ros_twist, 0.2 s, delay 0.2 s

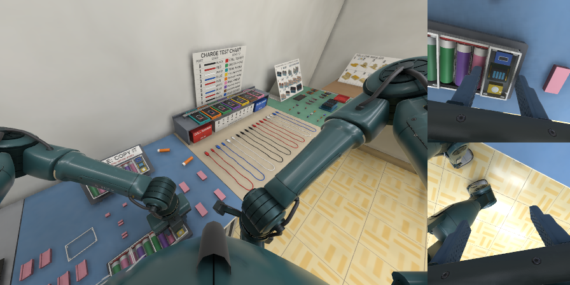R 232 -89 87, 1 1 -100, 98 -22 0, 86. L 288 125 45, 1 0 -100, 64 -77 1, 50. Base. Head 0 41. Camera 113 0 562, 75 0 -66, 0 -100 0

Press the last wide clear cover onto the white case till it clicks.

right_twist: {linear: {x: 0.000, y: 0.000, z: 0.000}, angular: {x: 0.00, y: 0.00, z: 0.00}}
right_gripper: {position: 0.086}
left_twist: {linear: {x: -0.022, y: 0.179, z: 0.058}, angular: {x: 0.00, y: 0.00, z: 0.03}}
left_gripper: {position: 0.094}
cmd_vel: {linear: {x: 0.000, y: 0.000}, angular: {z: 0.00}}
head: {pan: 0.00, tilt: 0.00}
